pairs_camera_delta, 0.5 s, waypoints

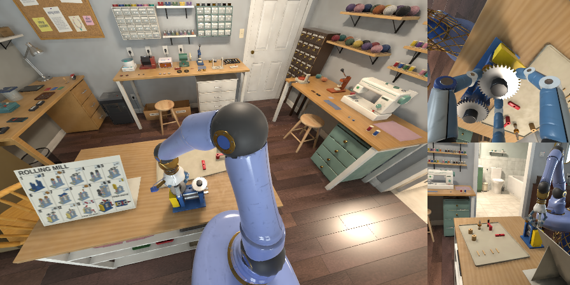R -166 210 669, 0 70 72, -32 -68 66, 64, tips 0 -40 146, 36 20 147, -34 20 146. Base. Camera 785, 0 -70 -72

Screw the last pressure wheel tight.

position x=+0 y=-1 z=+0 rotation rx=+0.3 ry=+45.7 rz=+47.1 grip=-15 thumb thumb_x=+0 thumb_y=+11 thumb_z=-3 index index_x=-14 index_y=-7 index_z=-4 middle middle_x=+12 middle_y=-7 middle_z=-3 | base forward=+0 left=+0 turn_left=+0.0
